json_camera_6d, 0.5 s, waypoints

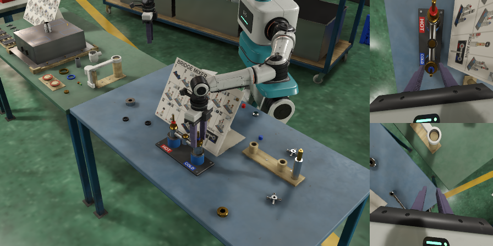R -190 -459 2201, 0 79 61, 11 -60 79, 32. L 54 70 1628, 0 80 61, 60 -48 63, 51. Base. Camera 1168, 0 -79 -61
{"right": {"position": [-0.190, -0.459, 2.201], "rotation": [-0.994, -0.067, 0.090, 0.112, -0.604, 0.789], "gripper": 0.032}, "left": {"position": [0.054, 0.070, 1.628], "rotation": [-0.798, -0.364, 0.480, 0.603, -0.484, 0.635], "gripper": 0.051}, "base": [0.000, 0.000, 0.000]}

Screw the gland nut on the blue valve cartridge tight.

{"right": {"position": [-0.190, -0.459, 2.200], "rotation": [-0.994, -0.067, 0.090, 0.112, -0.604, 0.789], "gripper": 0.032}, "left": {"position": [0.054, 0.069, 1.628], "rotation": [-0.995, -0.056, 0.077, 0.096, -0.601, 0.794], "gripper": 0.029}, "base": [0.000, 0.000, 0.000]}
